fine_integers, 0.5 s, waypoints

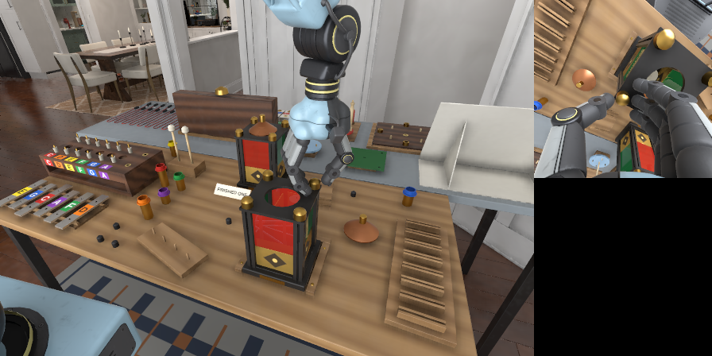R 540 -308 213, 0 2 -100, -37 93 2, 28, tips 0 -27 175, 30 25 178, 0 25 178, -30 24 178. Base. Camera 11 -362 541, 81 25 -53, 27 -96 -4
53981,-30786,21343,-5900,30789,301,2843,0,-2690,17532,3034,2467,17789,0,2484,17830,-3034,2421,17762,0,0,0

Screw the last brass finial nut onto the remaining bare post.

53989,-30769,21339,-5899,30791,302,611,0,-1328,17154,3034,1485,17590,0,1510,17624,-3034,1648,17662,-4,-1,-1
